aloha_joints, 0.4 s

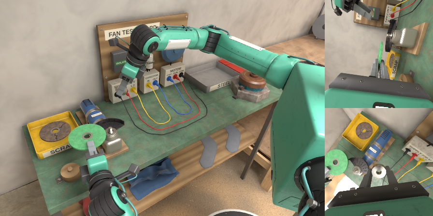R joints 92 30 -78 96 75 -88 -126, 671 -84 197, 38 10 -92, 20 -98 -3, 40. L joints 19 25 -13 111 -110 37 -121, 660 147 128, 70 -71 0, 0 1 -100, 6. Torso joints 580. Camera 328 533 656, 23 -76 -61, -94 -33 6
[0.337, 0.442, -0.232, 1.939, -1.918, 0.652, -2.120, 0.05, 1.612, 0.516, -1.366, 1.673, 1.314, -1.532, -2.201, 0.36, 0.580]

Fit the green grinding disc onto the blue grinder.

[0.359, 0.406, -0.323, 1.945, -1.812, 0.687, -2.213, 0.00, 1.613, 0.516, -1.365, 1.674, 1.314, -1.533, -2.200, 0.26, 0.580]
